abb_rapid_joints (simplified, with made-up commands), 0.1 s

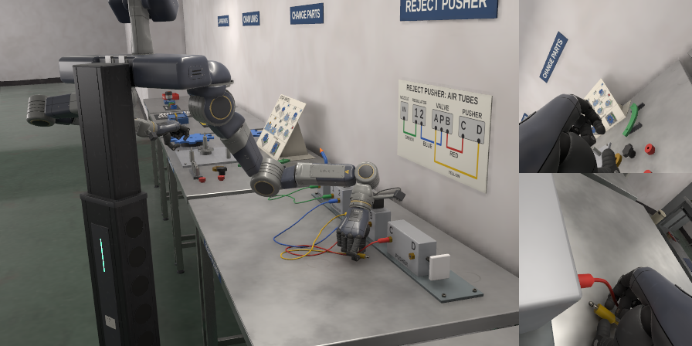R joints 19 39 56 66 -69 -97 98, 248 -569 -5, -1 0 -100, -98 -18 1, 5, tips 17 32 106, 18 61 107, 6 43 74, -10 40 66, -22 39 59. L joints 107 80 -118 121 -33 -9 90, 451 321 192, 61 0 -79, -75 31 -58, 11, tips 17 -29 106, 17 -65 107, 6 -43 74, -10 -40 66, -22 -39 60. Torso joints 651. Base. Camera -1034 -1298 631, 74 62 -25, 63 -77 -4
T_ROB_R: MoveAbsJ [18.7,39.3,56.4,66.4,-68.7,-97.4,98.4], v10, fine, tool0;
T_ROB_R: g_MoveTo 4.9;
T_ROB_R: Set_thumb [17.1,32.1,106.1];
T_ROB_R: Set_index [18.1,60.6,107.4];
T_ROB_R: Set_middle [6.3,43.3,74.3];
T_ROB_R: Set_ring [-10.0,40.1,66.3];
T_ROB_R: Set_little [-21.7,39.0,59.3];
T_ROB_L: MoveAbsJ [106.7,79.8,-118.1,121.0,-33.2,-9.0,90.4], v10, fine, tool0;
T_ROB_L: g_MoveTo 10.8;
T_ROB_L: Set_thumb [17.5,-28.5,106.4];
T_ROB_L: Set_index [17.5,-65.3,107.5];
T_ROB_L: Set_middle [6.0,-43.4,73.7];
T_ROB_L: Set_ring [-10.1,-40.0,66.4];
T_ROB_L: Set_little [-21.6,-39.4,59.9];
Set_torso [650.6];
Set_base [0.0,0.0,0.0];

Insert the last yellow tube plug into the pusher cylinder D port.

T_ROB_R: MoveAbsJ [18.8,39.3,56.5,66.2,-68.6,-97.3,98.5], v10, fine, tool0;
T_ROB_R: g_MoveTo 0.8;
T_ROB_R: Set_thumb [17.1,35.1,106.1];
T_ROB_R: Set_index [18.1,56.6,107.4];
T_ROB_R: Set_middle [6.2,43.5,74.7];
T_ROB_R: Set_ring [-9.7,40.4,66.0];
T_ROB_R: Set_little [-21.4,38.9,59.6];
T_ROB_L: MoveAbsJ [106.7,79.9,-118.1,121.0,-33.2,-9.1,90.4], v10, fine, tool0;
T_ROB_L: Set_thumb [17.4,-28.7,106.3];
T_ROB_L: Set_index [17.3,-64.8,107.4];
T_ROB_L: Set_middle [6.1,-42.8,73.8];
T_ROB_L: Set_ring [-10.1,-39.9,66.4];
T_ROB_L: Set_little [-21.4,-39.4,59.9];
